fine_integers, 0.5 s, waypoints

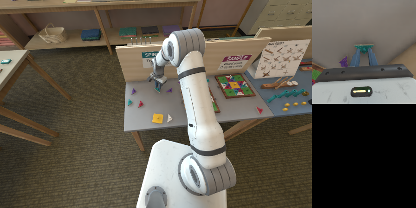R 573 303 38, 0 0 -100, 42 91 0, 22. Base. Camera -10 167 736, 52 14 -84, 25 -97 0
57331,30333,3842,-6763,-30662,54,2193,0,0,0

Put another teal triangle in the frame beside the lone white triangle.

57357,30347,2309,-6760,-30665,50,2193,1,0,5
